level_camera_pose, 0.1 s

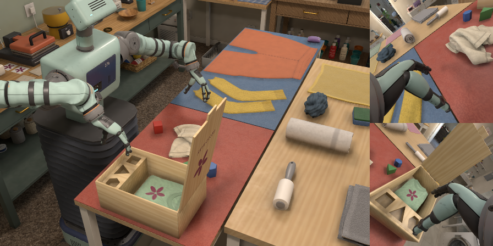R -237 782 974, 0 100 0, 89 0 -47, 81, tips 13 -10 103, 18 89 104, 3 90 105. L 22 923 1493, -24 96 -15, -86 -14 49, 81, tips 13 10 103, 18 -89 104, 3 -89 105. Base. Camera 1004, -2 58 81, 100 3 0
R441695494500600500589500453081t500500500i500500500m500500500 L506731623476596485414486549081t500500500i500500500m500500500 B500500500

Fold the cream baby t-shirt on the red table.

R441696494 L499730608476596487417487554081
